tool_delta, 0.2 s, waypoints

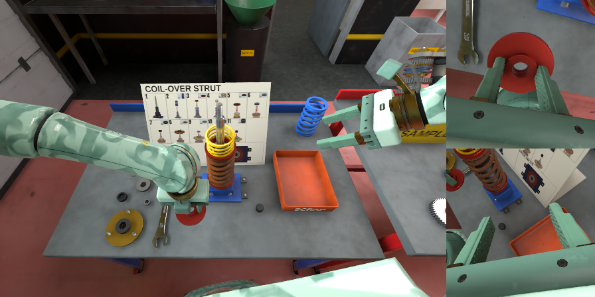R 233 329 297, -64 71 31, 42 -1 91, 70. L -89 517 192, -1 100 0, 100 1 0, 39. Base. Head -10 53. Camera 643, 0 80 60, 100 0 0

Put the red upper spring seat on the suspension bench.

R500500500 L496496550500500500461 B500500500 E501500
